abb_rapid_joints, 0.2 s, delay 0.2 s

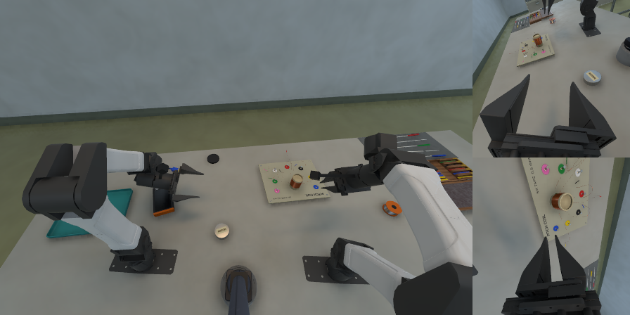R joints -12 -34 130 60 79 70, 276 -272 139, 43 10 -90, 88 15 45, 15. L joints -6 -1 141 45 19 58, 264 146 129, 6 -94 -33, -90 9 -42, 75. Camera -81 3 645, 68 3 -73, 4 -100 0
T_ROB_R: MoveAbsJ [-12.1,-34.0,130.0,59.6,79.2,70.3], vmax, fine, tool0;
T_ROB_R: g_MoveTo 14.8;
T_ROB_L: MoveAbsJ [-5.6,-0.9,140.5,45.5,19.2,58.0], vmax, fine, tool0;
T_ROB_L: g_MoveTo 75.0;

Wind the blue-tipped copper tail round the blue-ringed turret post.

T_ROB_R: MoveAbsJ [-6.7,-25.0,123.5,55.8,80.4,47.7], vmax, fine, tool0;
